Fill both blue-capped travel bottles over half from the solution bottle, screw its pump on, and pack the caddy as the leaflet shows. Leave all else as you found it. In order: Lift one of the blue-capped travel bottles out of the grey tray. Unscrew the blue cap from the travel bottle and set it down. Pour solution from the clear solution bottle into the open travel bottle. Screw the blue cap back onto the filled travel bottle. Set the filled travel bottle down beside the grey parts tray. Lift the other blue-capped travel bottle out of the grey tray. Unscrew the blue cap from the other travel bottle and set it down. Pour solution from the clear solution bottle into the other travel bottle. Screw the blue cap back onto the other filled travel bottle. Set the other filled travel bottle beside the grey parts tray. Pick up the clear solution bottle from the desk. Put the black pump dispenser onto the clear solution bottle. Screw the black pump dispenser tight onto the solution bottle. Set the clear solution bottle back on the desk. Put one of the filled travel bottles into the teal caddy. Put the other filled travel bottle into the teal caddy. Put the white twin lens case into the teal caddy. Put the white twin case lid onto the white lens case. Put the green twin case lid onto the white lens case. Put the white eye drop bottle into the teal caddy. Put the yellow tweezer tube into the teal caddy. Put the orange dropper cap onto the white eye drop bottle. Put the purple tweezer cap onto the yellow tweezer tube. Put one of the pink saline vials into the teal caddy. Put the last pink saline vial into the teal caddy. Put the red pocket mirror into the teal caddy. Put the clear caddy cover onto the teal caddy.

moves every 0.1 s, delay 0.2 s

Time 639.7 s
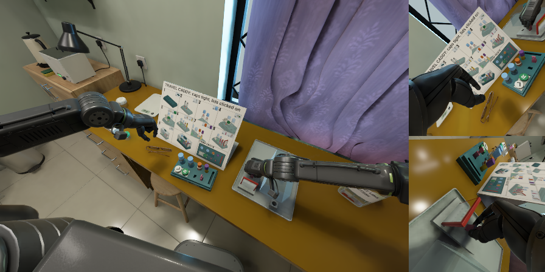C549 R552644320528595517417514555002t513529604i513550605m505537554r492534549l482534544e614561267 L451604337501600500432500427005t513473604i513447606m506464562r492466556l482468550e378555271 E514549

R457476498500463500500e478471525
R450482498500459500500e473482528
R446485498500456500500e470491529
R445486498500456501500
R445486498500455501500
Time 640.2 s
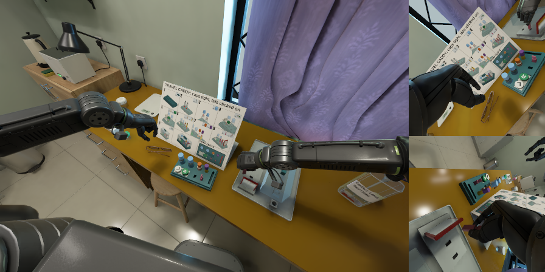C549 R539632320520594527403515519002t513529604i513549605m505538553r492534548l482534544e608549274 L451604337500600500432500427005t513473604i513447606m506464562r492466556l482468550e379555271 E514549

R445487498500455501500
R445487498500455501500
R446486498500455501500e456520526
R447486498500456501500
R450487498500459501500
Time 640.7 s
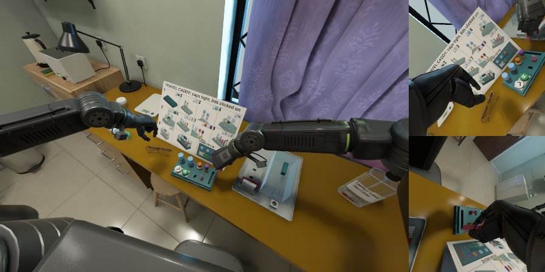C549 R512626320497595532416515447002t513529604i513549605m505538553r492534548l482534544e590554288 L451603336500600500432500427005t513473604i513447606m506464562r492466556l482468550e379555271 E514549

R458492498500466501500
R469497498501475501500
R483500498501485501500
R493500499
hold
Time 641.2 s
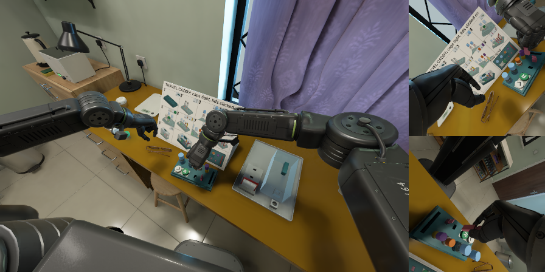C549 R492622319480595526455514412002t513529604i513549605m505538553r492534548l482534544e572560295 L452603336500600500432500427005t513473604i513447606m506464562r492466556l482468550e379555271 E514549

hold
hold
hold
hold
hold
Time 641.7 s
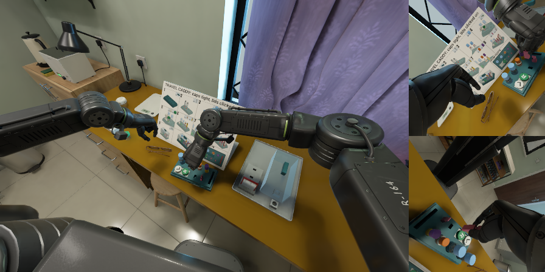C549 R491622319478594525458514411002t513529604i513549605m505538553r492534548l482534544e571560295 L452603336500600500432500427005t513473604i513447606m506464562r492466556l482468550e379555271 E514549

hold
R500507499498498498500e490502502
R498515498497497496500e484504503
R498524498498497496500
R499530499
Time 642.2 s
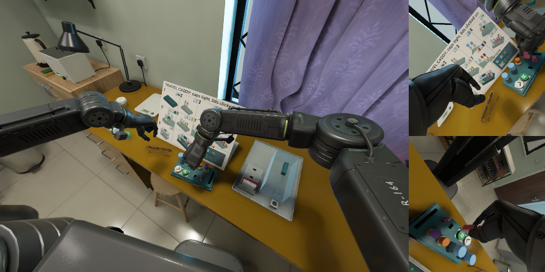C549 R491623319479595525458514410002t513529604i513549605m505538553r492534548l482534544e570560295 L452603336500600500432500427005t513473604i513447606m506464562r492466556l482468550e379555271 E514549

R501532499
R501530498500500500500
R501520498
hold
Rt500513496r500501499l500501499
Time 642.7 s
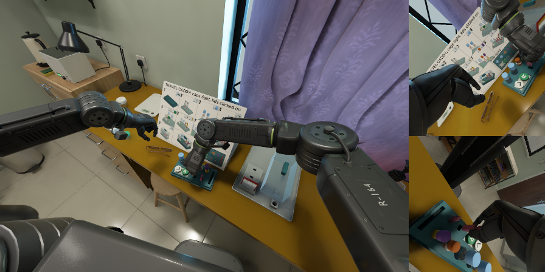C549 R491635319481596522461513409002t513529604i513549605m505538553r492534548l482534544e565567295 L452603336500600500432500427005t513473604i513447606m506464562r492466556l482468550e379555271 E514549

hold
hold
hold
Rr500501500l501499502
hold
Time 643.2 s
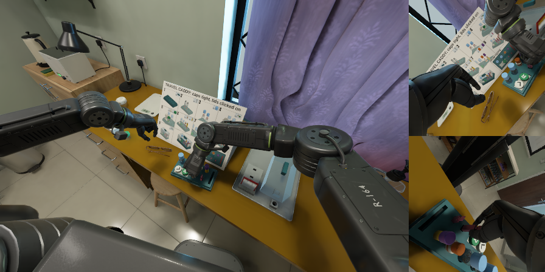C549 R491638319482596522461513409002t512529604i513550605m505538553r492535547l482535543e565568295 L452603336500600500432500427005t513473604i513447606m506464562r492466556l482468550e379555271 E514549

hold
Rl501499501
hold
hold
hold
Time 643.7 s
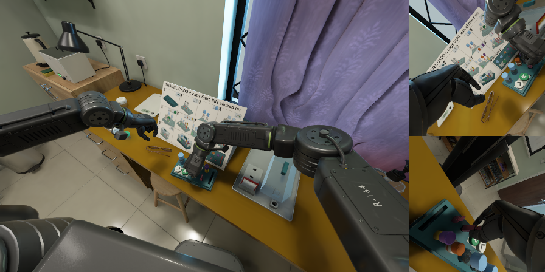C549 R491638319482596522461513409002t512529604i513550605m505538553r492536547l483533545e565568295 L452603336500600500432500427005t513473604i513447606m506464562r492466556l482468550e379555271 E514549

hold
hold
hold
hold
hold
